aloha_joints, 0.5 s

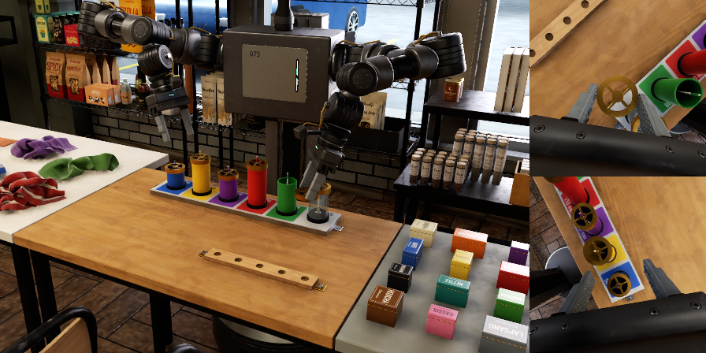R joints 115 40 -101 124 -62 12 109, 471 -153 191, 13 35 -93, 94 -34 0, 73. L joints 111 45 -113 105 -56 12 92, 565 254 130, 19 -32 -93, -87 -49 -1, 58. Torso joints 658. Base. Camera 1736 604 669, -86 -34 -38, -37 93 1
[1.929, 0.791, -1.973, 1.827, -0.980, 0.203, 1.601, 0.52, 2.000, 0.691, -1.763, 2.162, -1.074, 0.210, 1.902, 0.66, 0.658, 0.000, 0.000, 0.000]

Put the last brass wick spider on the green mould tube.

[1.986, 0.729, -1.869, 2.168, -1.029, 0.098, 1.982, 0.47, 2.097, 0.880, -1.790, 2.003, -1.201, 0.341, 1.742, 0.67, 0.658, 0.000, 0.000, 0.000]
